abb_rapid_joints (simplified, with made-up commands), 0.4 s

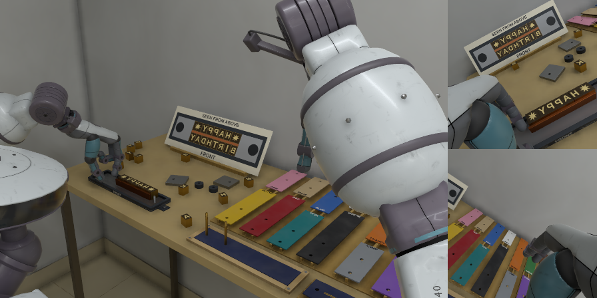R joints 163 62 -61 109 -88 110 -133, 650 -320 287, 0 0 -100, 100 0 0, 119, tips 21 -14 152, 30 130 154, 6 130 155. L joints 142 82 -67 131 85 -82 53, 645 323 42, 0 -12 -99, -100 0 0, 11, tips 22 -35 152, 24 -78 153, 9 -54 90. Torso joints 79. Base. Camera 25 -616 562, 71 59 -38, 64 -77 1
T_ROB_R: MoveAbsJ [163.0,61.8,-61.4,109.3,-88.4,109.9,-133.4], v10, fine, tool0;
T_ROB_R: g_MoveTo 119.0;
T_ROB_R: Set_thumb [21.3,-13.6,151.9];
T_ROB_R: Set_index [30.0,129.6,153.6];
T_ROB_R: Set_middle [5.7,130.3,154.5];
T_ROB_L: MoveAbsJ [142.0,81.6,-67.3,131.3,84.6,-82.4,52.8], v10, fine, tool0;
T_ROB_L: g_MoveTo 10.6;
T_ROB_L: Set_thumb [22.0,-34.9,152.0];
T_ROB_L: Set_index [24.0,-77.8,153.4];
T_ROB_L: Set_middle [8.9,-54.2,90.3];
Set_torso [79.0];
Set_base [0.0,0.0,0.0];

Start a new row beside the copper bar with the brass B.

T_ROB_R: MoveAbsJ [162.9,61.8,-61.4,109.3,-88.4,109.8,-133.5], v10, fine, tool0;
T_ROB_L: MoveAbsJ [145.8,77.5,-68.4,124.1,89.5,-81.8,41.3], v150, fine, tool0;
T_ROB_L: g_MoveTo 18.0;
T_ROB_L: Set_thumb [21.5,-30.9,152.7];
T_ROB_L: Set_index [22.0,-84.8,154.4];
T_ROB_L: Set_middle [8.9,-54.4,92.8];
Set_base [-0.1,0.0,0.0];
